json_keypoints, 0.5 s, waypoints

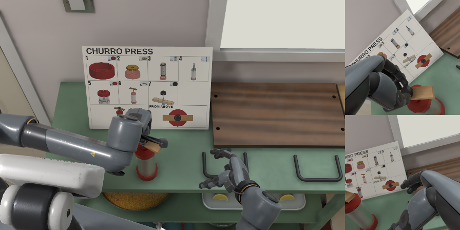R 443 -147 202, 6 76 -65, 100 -9 -1, 88, tips 17 -5 123, 28 99 125, 6 99 125, -13 40 66. L 467 57 239, 1 0 -100, -98 -20 -1, 15, tips 17 -32 123, 25 -63 125, 6 -64 124, -13 -40 66. Base. Camera -59 -193 1223, 52 17 -84, 31 -95 0
{"right": {"points": [435.4, -238.1, 280.2, 389.4, -142.4, 202.5, 496.9, -152.3, 201.5], "thumb": [16.7, -5.4, 123.4], "index": [28.4, 99.1, 124.7], "middle": [5.6, 99.0, 124.5], "ring": [-13.1, 40.3, 66.3]}, "left": {"points": [466.5, 57.1, 358.5, 450.0, 53.8, 238.4, 484.6, 61.0, 238.6], "thumb": [17.2, -31.8, 123.2], "index": [25.0, -63.2, 124.5], "middle": [5.6, -64.0, 124.0], "ring": [-13.1, -40.5, 66.0]}, "base": [0.0, 0.0, 0.000]}

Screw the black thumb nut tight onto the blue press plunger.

{"right": {"points": [435.7, -237.9, 280.1, 389.5, -142.2, 202.4, 497.2, -152.2, 201.4], "thumb": [16.3, -5.6, 123.1], "middle": [5.6, 98.7, 124.9], "ring": [-13.4, 40.5, 65.5]}, "left": {"points": [466.4, 59.5, 355.0, 457.5, 66.2, 235.1, 473.9, 54.3, 234.9], "thumb": [17.1, -36.7, 121.5], "index": [25.0, -59.5, 123.7], "middle": [5.6, -61.0, 123.0], "ring": [-13.1, -40.4, 63.3]}}
